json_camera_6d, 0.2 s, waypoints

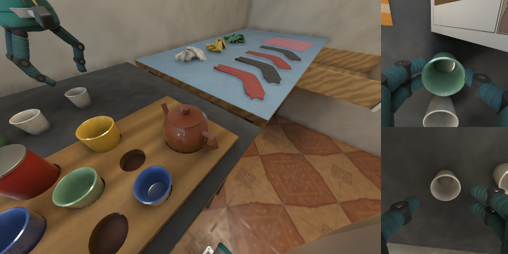R -314 -137 316, -11 65 75, -48 63 -61, 61, tips 0 -40 145, 12 38 146, -12 39 146. L -430 15 249, -1 70 72, -73 -50 47, 41, tips 0 30 145, 12 -28 146, -12 -29 147. Base. Head -46 46. Camera 1035, 0 -70 -72
{"right": {"position": [-0.314, -0.137, 0.316], "rotation": [0.872, 0.428, -0.239, -0.477, 0.628, -0.615], "gripper": 0.061, "thumb": [0.000, -0.040, 0.145], "index": [0.012, 0.038, 0.146], "middle": [-0.012, 0.039, 0.146]}, "left": {"position": [-0.430, 0.015, 0.249], "rotation": [-0.686, 0.517, -0.512, -0.727, -0.496, 0.475], "gripper": 0.041, "thumb": [0.000, 0.030, 0.145], "index": [0.012, -0.028, 0.146], "middle": [-0.012, -0.029, 0.147]}, "base": [0.000, 0.000, 0.000], "head": [-0.799, 0.798]}

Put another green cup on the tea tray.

{"right": {"position": [-0.314, -0.137, 0.316], "rotation": [0.872, 0.428, -0.239, -0.477, 0.628, -0.615], "gripper": 0.061, "thumb": [0.000, -0.040, 0.145], "index": [0.012, 0.039, 0.146], "middle": [-0.012, 0.038, 0.146]}, "left": {"position": [-0.429, 0.010, 0.244], "rotation": [-0.686, 0.517, -0.511, -0.727, -0.496, 0.475], "gripper": 0.026, "thumb": [0.000, 0.018, 0.142], "index": [0.012, -0.020, 0.145], "middle": [-0.012, -0.020, 0.144]}, "base": [0.000, 0.000, 0.000], "head": [-0.799, 0.798]}
